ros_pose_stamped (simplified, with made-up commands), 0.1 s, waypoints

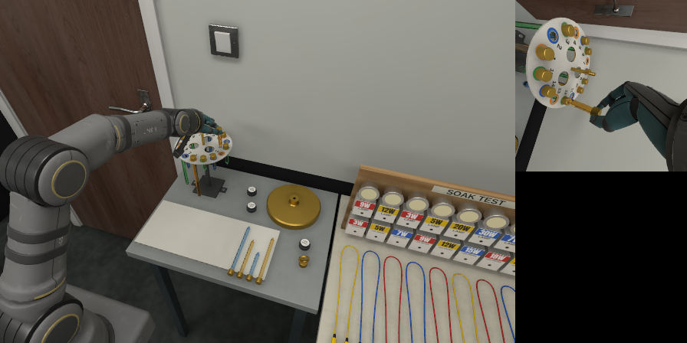R 653 -75 291, 50 -58 -64, 76 65 0, 1, tips 14 31 104, 13 56 105, 4 34 53. Base. Camera -36 -402 847, 69 21 -69, 30 -95 1
pose: {position: {x: 0.6529, y: -0.0752, z: 0.2906}, orientation: {x: 0.381, y: 0.822, z: -0.177, w: 0.384}}
gripper: {position: 0.0013}
thumb: {thumb_x: 0.0136, thumb_y: 0.0310, thumb_z: 0.1037}
index: {index_x: 0.0133, index_y: 0.0562, index_z: 0.1052}
middle: {middle_x: 0.0042, middle_y: 0.0337, middle_z: 0.0534}
base: {forward: 0.0000, left: 0.0000, turn_left: 0.000}

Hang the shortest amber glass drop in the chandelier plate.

pose: {position: {x: 0.6507, y: -0.0771, z: 0.2888}, orientation: {x: 0.370, y: 0.837, z: -0.200, w: 0.351}}
gripper: {position: 0.0000}
thumb: {thumb_x: 0.0146, thumb_y: 0.0428, thumb_z: 0.0997}
index: {index_x: 0.0151, index_y: 0.0432, index_z: 0.1009}
middle: {middle_x: 0.0042, middle_y: 0.0336, middle_z: 0.0534}
base: {forward: 0.0003, left: 0.0005, turn_left: 0.001}
